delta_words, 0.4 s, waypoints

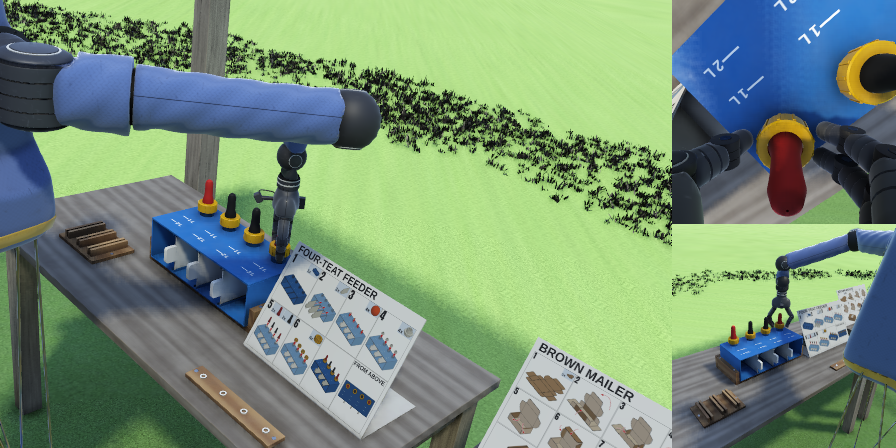R -21 904 1720, 0 100 0, -4 0 100, 65, tips 0 -44 176, 15 43 178, -15 43 178. Base. Camera 1093, 6 43 90, 99 -14 0

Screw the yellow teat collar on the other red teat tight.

R right 1 away 1 ccw 45 open 1t500499500i500500500m500500500 B500500500
